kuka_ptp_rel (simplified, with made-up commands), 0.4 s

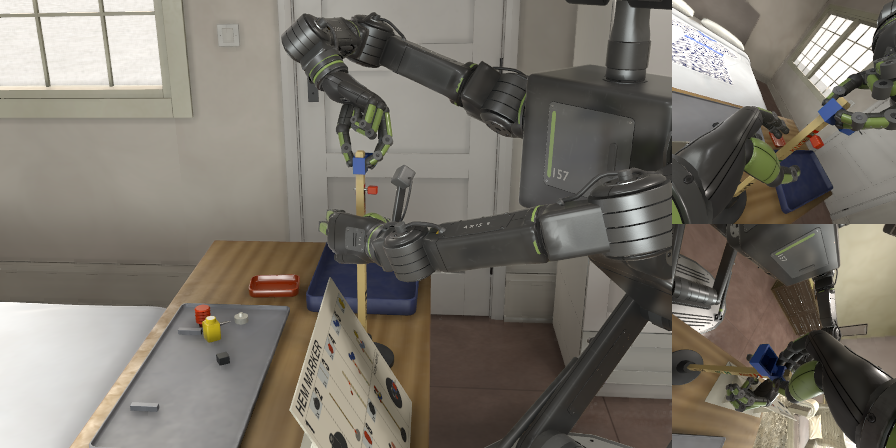R joints 130 62 -115 102 -28 76 71, 394 -186 368, 36 34 -87, -68 73 1, 15, tips 15 30 124, 23 61 125, 6 60 125, -10 43 56, -22 42 51. L joints 91 13 -110 81 16 31 152, 404 -178 268, -70 -68 -24, -69 72 -1, 53, tips 15 -12 124, 24 -80 126, 6 -81 125, -10 -40 66, -22 -39 60. Torso joints 275. Base. Camera 1097 786 712, -52 -78 -35, -83 56 -3

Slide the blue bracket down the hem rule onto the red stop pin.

R: PTP_REL {A1 -0.80, A2 0.55, A3 -0.25, A4 1.06, A5 -0.67, A6 -1.02, A7 -0.38}
R: GRIP(0.5)
R: SET_thumb({thumb_x -2.2, thumb_y -0.9, thumb_z -0.1})
R: SET_middle({middle_x 0.5, middle_y -1.1, middle_z -0.4})
L: GRIP(53.6)
